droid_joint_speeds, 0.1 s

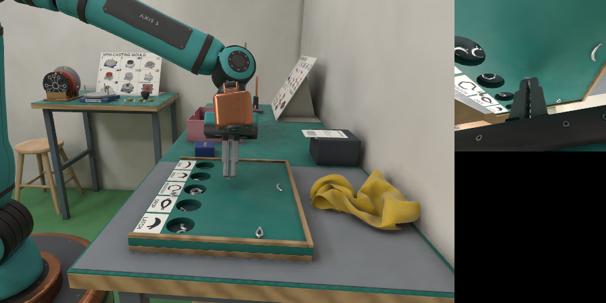R joints -26 4 111 -32 71 108, 642 158 61, 17 -47 -87, 94 35 0, 4. Camera 870 -389 303, -37 87 -32, 92 40 1

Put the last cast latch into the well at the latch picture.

[0.19, -0.11, 0.08, -0.01, -0.01, -0.11, 0.95]
